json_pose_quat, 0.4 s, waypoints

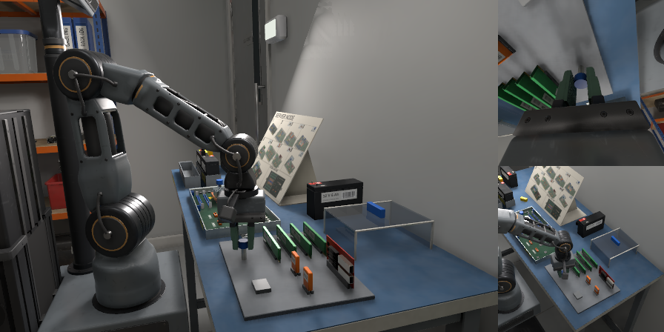R 306 -94 50, 0 -1 -100, -96 29 0, 20. Base. Camera 152 -783 362, 24 95 -21, 97 -25 -3
{"arm": {"position": [0.306, -0.094, 0.050], "rotation": [0.002, 0.596, -0.803, 0.002], "gripper": 0.020}, "base": [0.000, 0.000, 0.000]}

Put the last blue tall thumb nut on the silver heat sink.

{"arm": {"position": [0.308, -0.077, 0.078], "rotation": [0.002, 0.617, -0.787, 0.002], "gripper": 0.000}}
